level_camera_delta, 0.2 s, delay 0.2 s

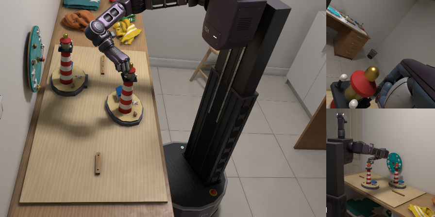R -18 782 1110, 31 94 -14, 77 -33 -55, 0, tips 18 37 68, 14 41 105, 5 37 63, -9 34 56, -19 32 50. Base. Camera 1032, 11 64 76, 99 -17 0

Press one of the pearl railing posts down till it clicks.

R498490498501500500500t500500500i500499500m500500500r500500500l500500500 B500500500
